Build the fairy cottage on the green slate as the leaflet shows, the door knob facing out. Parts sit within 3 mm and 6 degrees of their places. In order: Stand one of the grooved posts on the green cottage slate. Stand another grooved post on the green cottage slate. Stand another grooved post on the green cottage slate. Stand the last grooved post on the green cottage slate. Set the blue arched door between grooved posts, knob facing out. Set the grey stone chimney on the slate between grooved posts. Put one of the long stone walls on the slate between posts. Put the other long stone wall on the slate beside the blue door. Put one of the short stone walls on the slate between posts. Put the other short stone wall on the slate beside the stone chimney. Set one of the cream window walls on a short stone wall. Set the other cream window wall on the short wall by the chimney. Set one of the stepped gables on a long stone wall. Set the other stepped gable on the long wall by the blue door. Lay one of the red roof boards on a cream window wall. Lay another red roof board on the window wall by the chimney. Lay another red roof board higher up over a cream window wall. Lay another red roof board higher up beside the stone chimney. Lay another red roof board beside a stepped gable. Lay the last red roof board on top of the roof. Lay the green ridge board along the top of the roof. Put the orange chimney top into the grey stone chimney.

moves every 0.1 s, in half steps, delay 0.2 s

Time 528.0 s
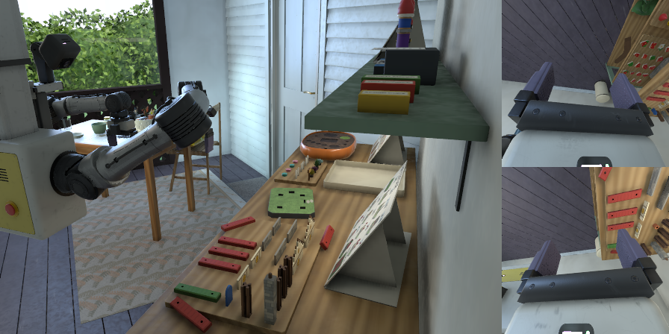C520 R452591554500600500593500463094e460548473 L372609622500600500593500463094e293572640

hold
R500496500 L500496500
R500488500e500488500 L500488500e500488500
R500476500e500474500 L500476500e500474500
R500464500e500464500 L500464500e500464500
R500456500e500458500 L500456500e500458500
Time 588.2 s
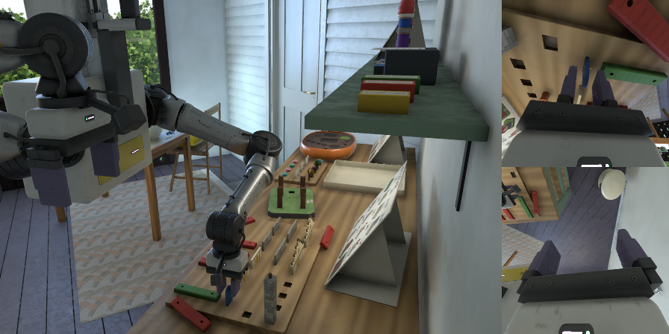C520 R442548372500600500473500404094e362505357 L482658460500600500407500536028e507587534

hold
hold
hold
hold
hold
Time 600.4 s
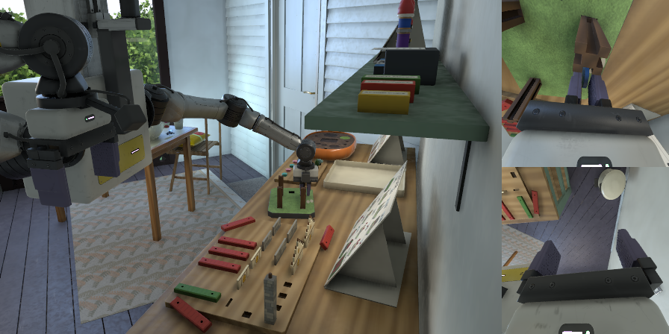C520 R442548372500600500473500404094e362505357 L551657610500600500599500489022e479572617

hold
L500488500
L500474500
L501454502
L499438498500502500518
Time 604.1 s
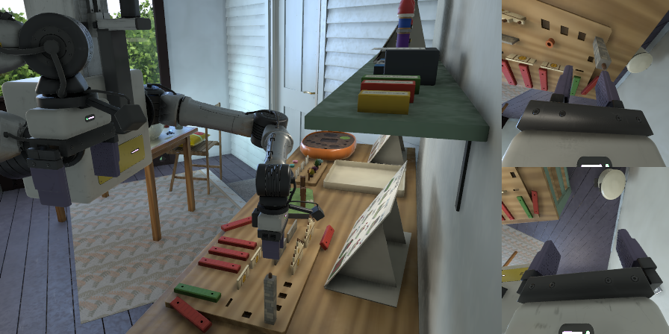C520 R442548372500600500473500404094e362505357 L509624447500600500468500405040e510570526

L499522496500502500500
L502512499
hold
hold
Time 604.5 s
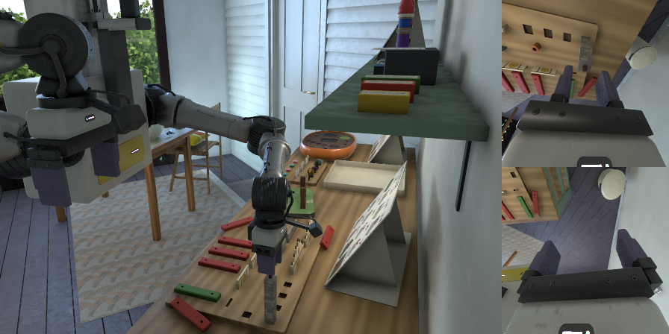C520 R442548372500600500473500404094e362505357 L508629442500600500463500407040e509573523

hold
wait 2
L498510501
L499520503500498500500
L499534503
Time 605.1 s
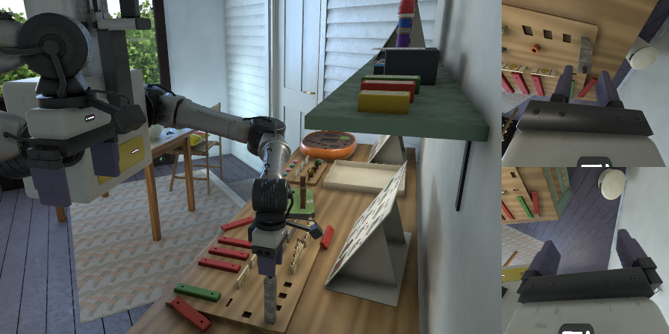C520 R442548372500600500473500404094e362505357 L508629442500600500463500407040e509573523

L499544503
L498544501
L499536498
L500522500e498506497
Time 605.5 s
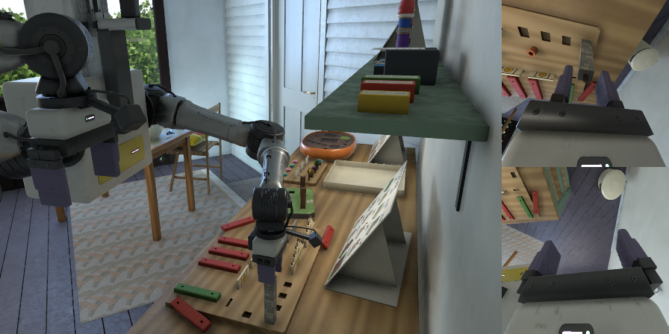C520 R442548372500600500473500404094e362505357 L507638443500600500464500407040e508578523

L500510500
L503502501
L500502500
hold
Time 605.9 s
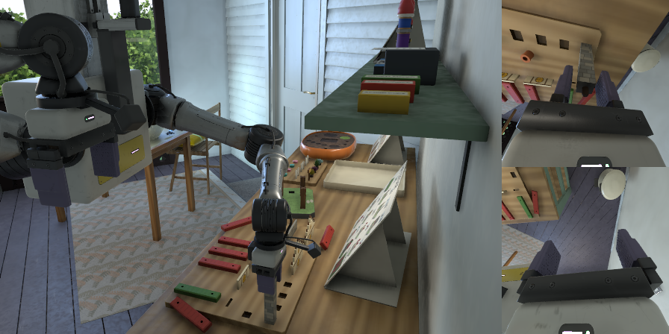C520 R442548372500600500473500404094e362505357 L507641443500600500464500407040e507579523

L500500500500500500460
hold
hold
hold
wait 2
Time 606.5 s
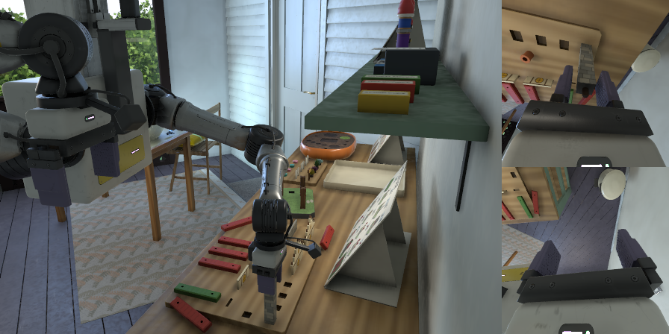C520 R442548372500600500473500404094e362505357 L507641443500600500464500407037e507579523

hold
hold
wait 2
L500488500
L500476500
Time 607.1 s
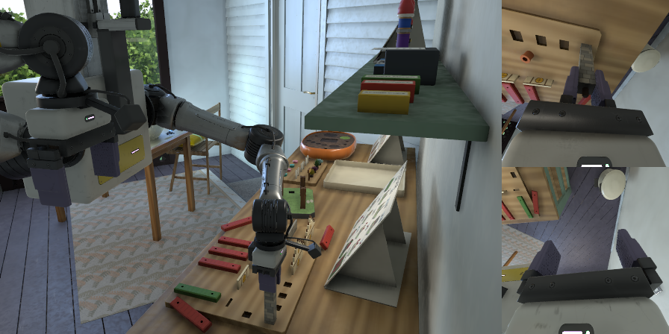C520 R442548372500600500473500404094e362505357 L507641443500600500464500407024e507579523

L500460500
L499450503
L503452519500494500500
L509462542500488500500
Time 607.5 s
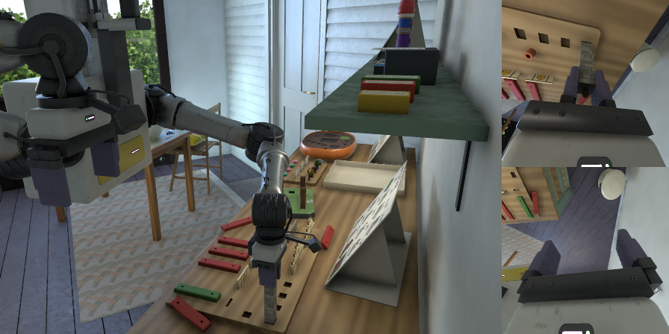C520 R442548372500600500473500404094e362505357 L507635443500600500464500407024e508575524

L512476571500482500500e517484571
L516484591500476500500e516484591
L516490603501472502500
L517490607501470502500
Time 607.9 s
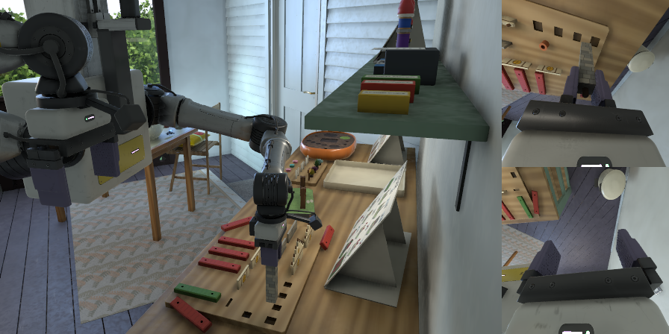C520 R442548372500600500473500404094e362505357 L510627457501600499477499403024e512571539

L517488607500470500500
L518488609500470500500
L518488609501470502500e484484605
L518488609501470502500e479478604
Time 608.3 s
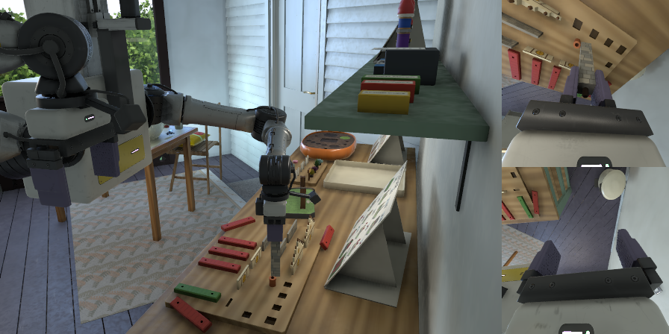C520 R442548372500600500473500404094e362505357 L513625478500600499497499400024e511570562

L518488609500470500500
L518488609500470500500
L518488609503472501500
L519488606503472501500
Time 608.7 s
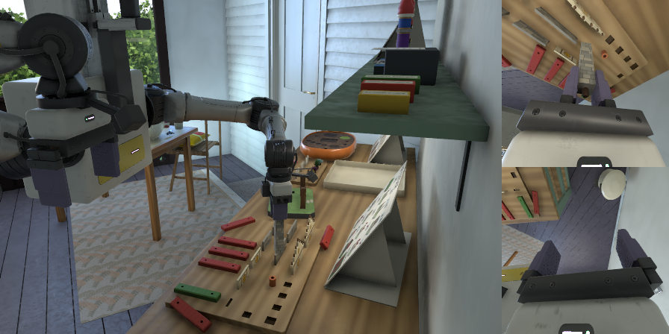C520 R442548372500600500473500404094e362506357 L518622505500600499523499403024e505567585

L519488606500470500500
L517488607500470500500
L518488609500470500500e442476575
L518486609500470500500
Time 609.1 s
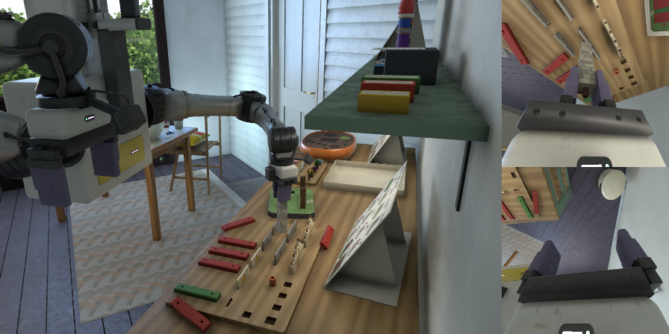C520 R442548372500600500473500404094e362506357 L521620525500600500541500409024e493564605

L518486609500470500500
L518488609501470502500
L520488607500470500500
L520488607500470500500
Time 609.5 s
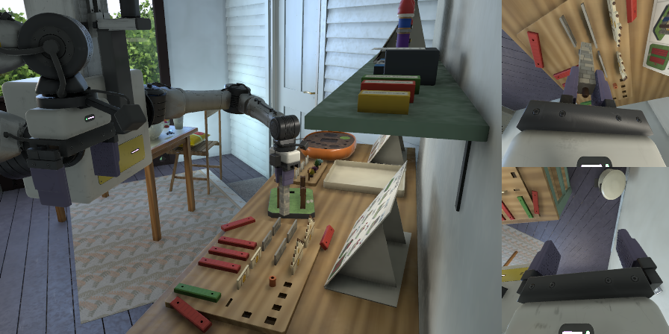C520 R442548372500600500473500404094e362505357 L525617549500600499561500421024e479559619

L518488609502470499500
L518488609502470499500
L517488607500472500500
L517488607501472502500
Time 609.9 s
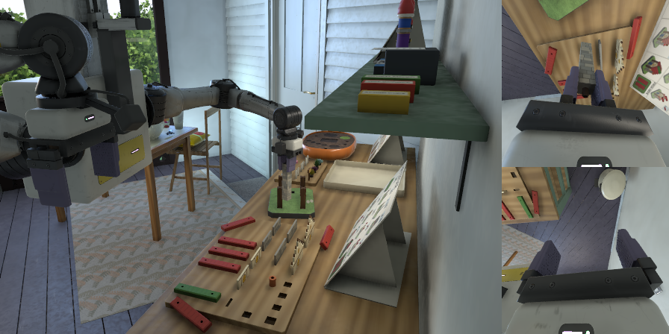C520 R442548372500600500473500404094e362505357 L529614573500600500577499437024e467557628

L518492601500472500500
L518498594502474499500
L514510582502478499500
L511520570500480500500
